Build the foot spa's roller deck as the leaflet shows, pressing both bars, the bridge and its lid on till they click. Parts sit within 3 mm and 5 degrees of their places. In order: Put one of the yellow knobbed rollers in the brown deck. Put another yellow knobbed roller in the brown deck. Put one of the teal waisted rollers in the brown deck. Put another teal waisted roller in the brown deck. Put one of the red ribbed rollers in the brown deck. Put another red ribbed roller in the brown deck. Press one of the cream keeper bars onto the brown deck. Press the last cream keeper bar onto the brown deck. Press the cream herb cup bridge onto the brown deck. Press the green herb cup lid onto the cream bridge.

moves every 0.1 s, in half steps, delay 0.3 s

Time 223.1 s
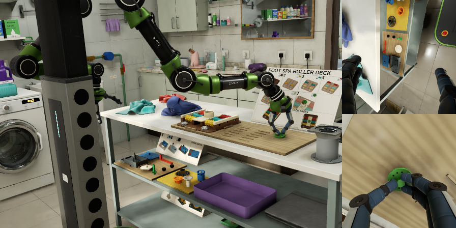C514 R611616625500600500400500507004t500489644i512511646m488511646e508551616 L413602713540585535436553444126t500575645i512426647m488426647e337532648

R460400541500502502500
R432434570
R410470596
R402488605
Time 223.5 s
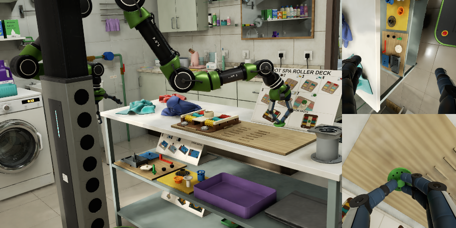C514 R610601626501600500400501508004t500489644i512511646m488510646e507552616 L413602713540585535436553444126t500575645i512426647m488426647e337532648

R400496607
R400498607500502502500
R402500605
R402500605
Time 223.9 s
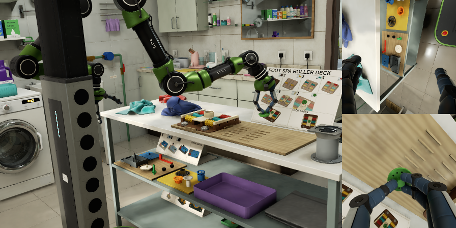C514 R595595641500600500400500508004t500489644i512511646m488510646e498555619 L412602713540585535436553444126t500575645i512426647m488426647e337532648

R402500605500502502500
R402498607
R402498607
R402498607
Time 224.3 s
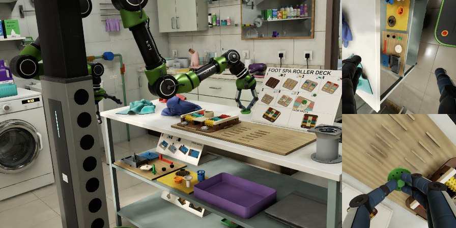C514 R579595659500600500400500509004t500489644i512511646m488510646e488559622 L412602713540585535436553444126t500575645i512426647m488426647e337532648

R402500605500502502500
R401500603
R408500596
R417500588
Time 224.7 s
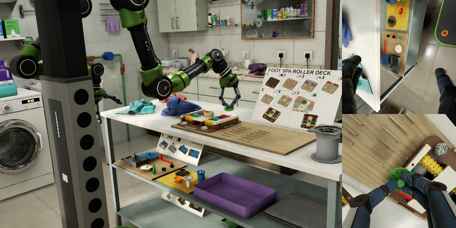C514 R562595678500600500401500510004t500489644i512511646m488510646e481560625 L412602713540585535436553444126t500575645i512426647m488426647e337532648

R435504571
R450508553
R470506529
R486504512
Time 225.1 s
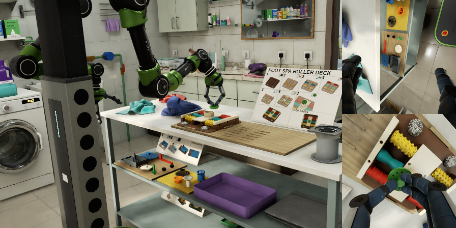C514 R547595694499600500401499511004t500489644i512511646m488510646e478560629 L412602713540585535436553444126t500575645i512426647m488426647e337532648

hold
hold
hold
hold
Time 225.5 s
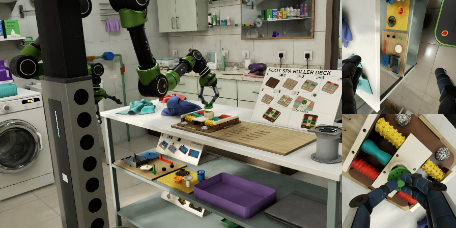C514 R542597699499600500401499511004t500489644i512511646m488510646e477559632 L412602713540585535436553444126t500575645i512426647m488426647e337532648

hold
hold
R500500498
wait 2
R502510498
R502520498
R500526498500500502500
R500524498
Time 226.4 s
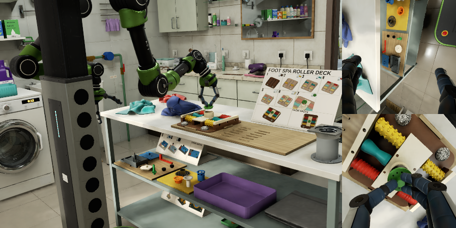C514 R542597699499600500401499511004t500489644i512511646m488510646e477559632 L412602713540585535436553444126t500575645i512426647m488426647e337532648

R500522500
R500522498
R500522498
R498522498
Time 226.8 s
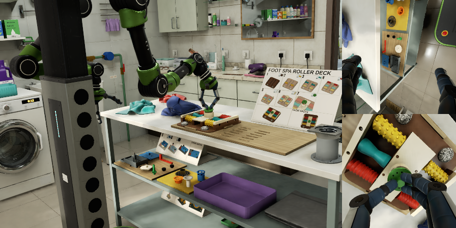C514 R542601699498600500401498511004t500489644i512511646m488510646e477559631 L412602713540585535436553444126t500575645i512426647m488426647e337532648

R498522498
R498518498500500500500
R500514498
R500508498
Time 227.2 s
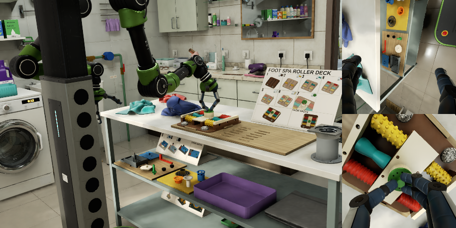C514 R542603699498600500401498511004t500489644i512511645m488510645e477559631 L412602713540585535436553444126t500575645i512426647m488426647e337532648

R500500498
R500492498
hold
hold
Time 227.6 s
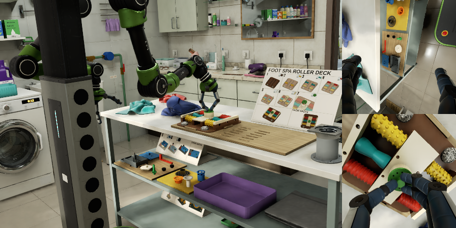C514 R542603699499600500401499511004t500489644i512511645m488510645e477559631 L412602713540585535436553444126t500575645i512426647m488426647e337532648

hold
Rt500508497i500493498m500494498
Rt500503499i500498499m500498499
R498496498t500499500i500501500m500501500
R498492498t500498500i500502500m500502500
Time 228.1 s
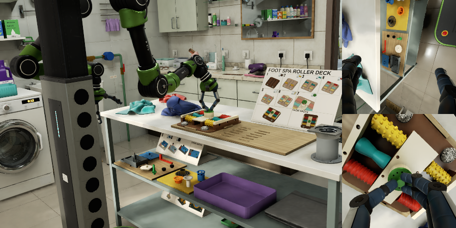C514 R542603699498600500401498511005t500489644i512511646m488511646e477559631 L412602713540585535436553444126t500575645i512426647m488426647e337532648

R498470498t500497500i500503500m500503500
R497442496t500496500i500504500m500504500
R486412486t500487501i500512500m500513500
R470394475t500481501i500518500m500518500
R449402458m500516500
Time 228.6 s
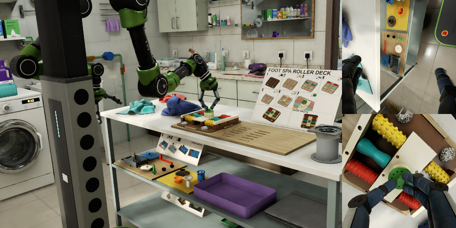C514 R542600699498600500401498511010t500486644i512514646m488514646e477559631 L412602713540585535436553444126t500575645i512426647m488426647e337532648

R437420447
R439444447i500504500
R448460456
R467478473t500499500
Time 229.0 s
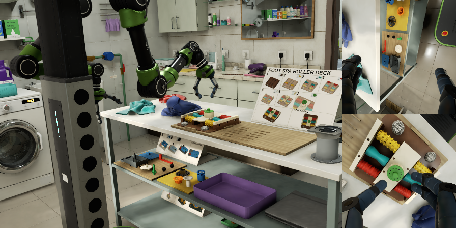C514 R537584695499600501401499511045t500468646i512531646m488530646e476560630 L412602713540585535436553444126t500575645i512426647m488426647e337532648

R484490486
hold
hold
hold
